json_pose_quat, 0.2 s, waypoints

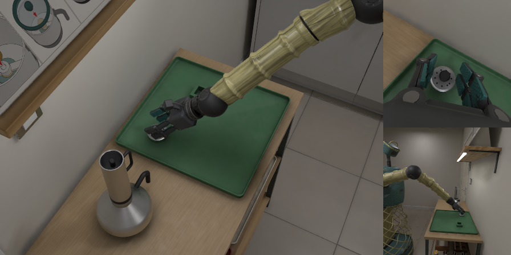R 982 34 62, 69 31 -66, 41 -91 0, 54. Camera 382 655 1223, 35 -47 -81, -81 -59 -1
{"arm": {"position": [0.982, 0.034, 0.062], "rotation": [0.088, -0.889, -0.193, -0.405], "gripper": 0.054}}

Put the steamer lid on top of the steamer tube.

{"arm": {"position": [0.983, 0.034, 0.053], "rotation": [0.088, -0.889, -0.193, -0.406]}}
